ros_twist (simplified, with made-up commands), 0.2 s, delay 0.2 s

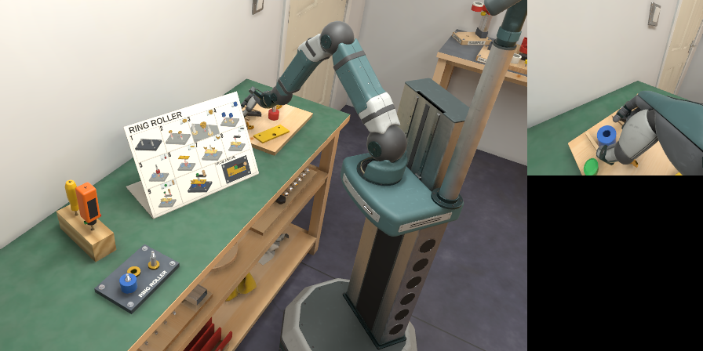R 286 -602 94, 59 -25 -77, -39 -92 -1, 33, tips 15 14 124, 15 80 125, 6 44 74. Base. Camera 912 993 1133, -33 -71 -62, -92 38 7

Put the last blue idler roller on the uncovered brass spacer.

twist: {linear: {x: 0.005, y: -0.017, z: -0.021}, angular: {x: 0.00, y: 0.00, z: 0.00}}
gripper: {position: 0.033}
thumb: {thumb_x: 0.000, thumb_y: 0.000, thumb_z: 0.000}
index: {index_x: 0.000, index_y: 0.000, index_z: 0.000}
middle: {middle_x: 0.000, middle_y: 0.000, middle_z: 0.000}
cmd_vel: {linear: {x: 0.000, y: 0.000}, angular: {z: 0.00}}
